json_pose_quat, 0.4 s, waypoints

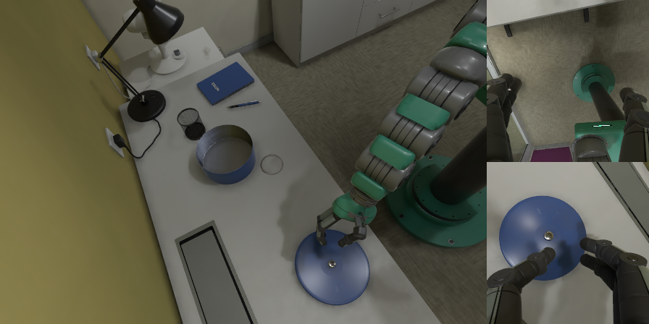R 827 130 136, 47 23 -85, 79 -53 29, 30, tips 0 -24 146, 12 23 147, -12 23 147. L 514 284 347, 0 0 -100, -14 -99 0, 126, tips 0 75 145, 12 -74 147, -12 -74 147. Camera 996 252 854, -5 -51 -86, -93 35 -15
{"right": {"position": [0.827, 0.130, 0.136], "rotation": [0.020, 0.832, 0.484, 0.271], "gripper": 0.030, "thumb": [0.000, -0.024, 0.146], "index": [0.012, 0.023, 0.147], "middle": [-0.012, 0.023, 0.147]}, "left": {"position": [0.514, 0.284, 0.347], "rotation": [0.001, -0.998, 0.070, 0.000], "gripper": 0.126, "thumb": [0.000, 0.075, 0.145], "index": [0.012, -0.074, 0.147], "middle": [-0.012, -0.074, 0.147]}}

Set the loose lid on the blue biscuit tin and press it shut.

{"right": {"position": [0.841, 0.171, 0.103], "rotation": [-0.005, 0.864, 0.402, 0.303]}, "left": {"rotation": [0.000, -0.998, 0.070, 0.000]}}
